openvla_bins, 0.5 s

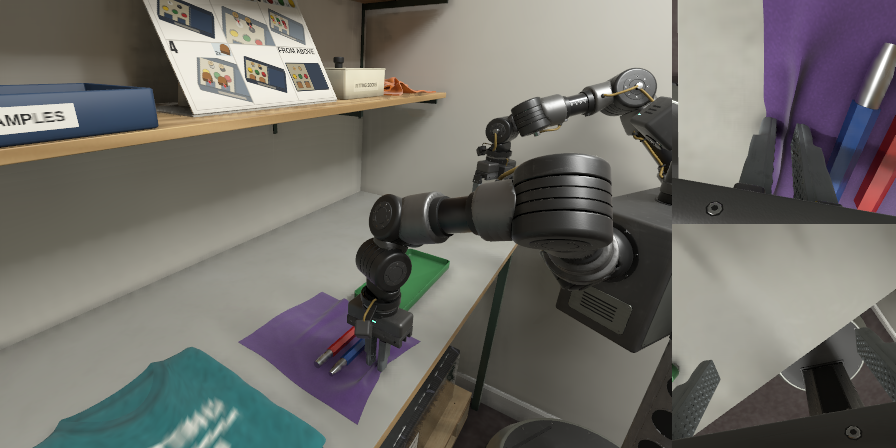R 466 -73 1126, -1 92 39, 90 -16 40, 110. L 77 259 705, -1 92 39, -79 -24 57, 14. Camera 527, 1 -92 -39

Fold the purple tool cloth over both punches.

128 128 128 128 128 128 255 124 127 131 128 128 128 10
